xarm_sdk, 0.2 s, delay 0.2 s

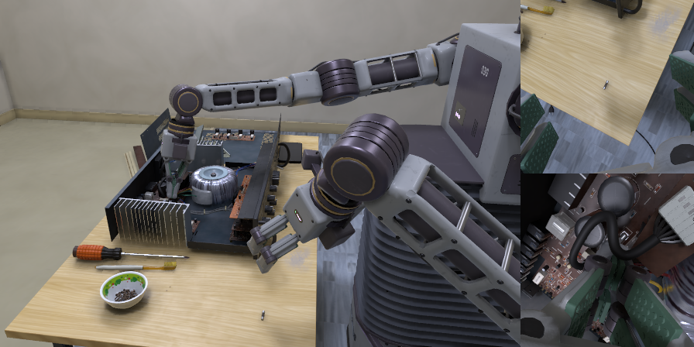R 790 22 54, 17 23 -96, -90 -35 -24, 0. L 463 391 184, 35 -42 -84, -77 -64 1, 112. Camera 444 903 558, 12 -89 -45, -99 -13 0
right.set_servo_cartesian([789.8, 22.5, 54.0, -166.0, 8.5, -66.6])
right.set_gripper_position(0)
left.set_servo_cartesian([463.3, 391.0, 183.6, 179.6, -32.9, -49.8])
left.set_gripper_position(847)

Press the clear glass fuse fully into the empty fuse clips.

right.set_servo_cartesian([788.3, 19.9, 35.9, -165.8, 9.7, -66.5])
left.set_servo_cartesian([463.1, 391.0, 183.7, 179.6, -32.9, -49.8])
